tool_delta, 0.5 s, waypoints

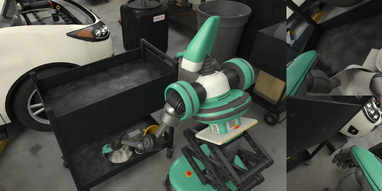R 225 861 1386, 0 100 0, -84 1 55, 60, tips 15 9 124, 21 84 126, 4 85 125, -12 85 122, -27 87 110. L -298 1393 1046, -6 100 -4, 96 4 -29, 0, tips 15 -39 125, 21 -52 126, 4 -52 126, -13 -47 122, -28 -49 109. Camera 1630, -2 63 78, 100 3 0

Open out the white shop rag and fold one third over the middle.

R500500500500500500501t500500500i500500500m500500500r500500500 L402603367497504470501t505463480i497522490m500511494r500500500l500500500
